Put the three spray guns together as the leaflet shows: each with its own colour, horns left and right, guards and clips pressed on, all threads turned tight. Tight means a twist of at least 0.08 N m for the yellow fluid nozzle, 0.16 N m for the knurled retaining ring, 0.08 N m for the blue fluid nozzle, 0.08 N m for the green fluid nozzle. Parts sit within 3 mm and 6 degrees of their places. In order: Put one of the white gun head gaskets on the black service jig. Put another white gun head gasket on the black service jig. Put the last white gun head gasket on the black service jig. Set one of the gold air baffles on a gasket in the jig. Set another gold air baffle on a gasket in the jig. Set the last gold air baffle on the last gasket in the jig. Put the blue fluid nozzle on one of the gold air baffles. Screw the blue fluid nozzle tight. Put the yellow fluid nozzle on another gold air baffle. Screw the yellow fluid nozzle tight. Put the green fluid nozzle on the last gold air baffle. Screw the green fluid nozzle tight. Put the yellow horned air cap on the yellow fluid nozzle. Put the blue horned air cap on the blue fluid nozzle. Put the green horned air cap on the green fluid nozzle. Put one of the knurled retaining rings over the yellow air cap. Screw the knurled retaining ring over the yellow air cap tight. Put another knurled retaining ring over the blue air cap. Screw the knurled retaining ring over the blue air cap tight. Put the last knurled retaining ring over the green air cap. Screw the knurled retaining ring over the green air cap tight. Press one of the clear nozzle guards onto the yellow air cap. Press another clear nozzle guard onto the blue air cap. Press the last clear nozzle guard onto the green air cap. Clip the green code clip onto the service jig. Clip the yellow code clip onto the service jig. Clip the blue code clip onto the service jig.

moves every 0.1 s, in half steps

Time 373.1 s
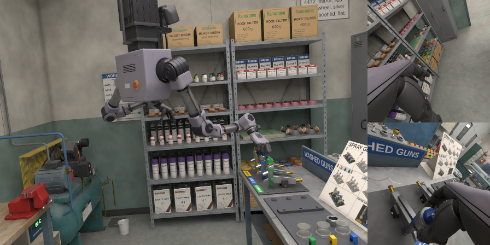C508 R603613661499600500560501420047t515514625i523576625m505577626r488543555l472540550e520564640 L464569786500600500424500435096t515512623i526395624m505394625r484394622l460398603e371543744

R500500500500394497500t500501500i500501500r500499505l500499504
R500500500502392499500i500501500r500497506l501497505
R500500500502392499500r500497507l501498506
R501498502502390499500r500499505l500499505
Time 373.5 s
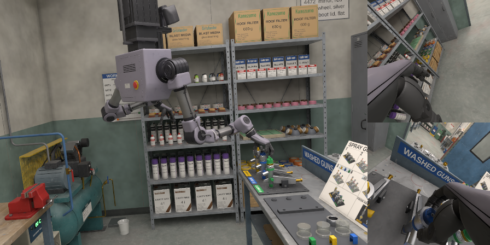C508 R603614660499600499599501488047t515515625i523577625m505577626r489540562l473538556e510570624 L464569786500600500424500435096t515512623i526395624m505394625r484394622l460398603e371543744

R500498500502390499500r500500504
R500498500503390500500l500500502
R500498500503390500500r500500502
R498498501503390500500
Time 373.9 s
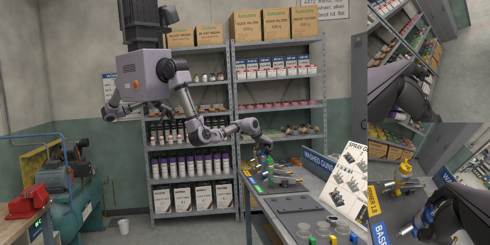C508 R603614660500600498577501564047t515515625i523577625m505577626r489540566l473538559e514568604 L464569786500600500424500435096t515512623i526395624m505394625r484394622l460398603e371543744

R498498501503392500500
R501498502501392502500
R503496500501390502500
R501496502502392503500
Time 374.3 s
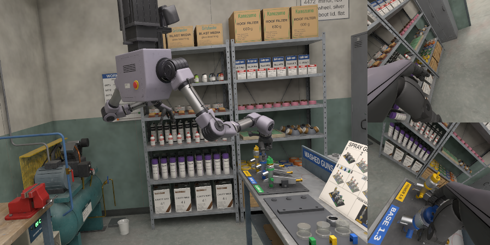C508 R603614660501600498507502600047t515515625i523577625m505577626r489540566l473538559e530560598 L464569786500600500424500435096t515512623i526395624m505394625r484394622l460398603e371543744

R500498500502392503500
R500496500502390503500
R500496500501392502500
R500498500500392503500
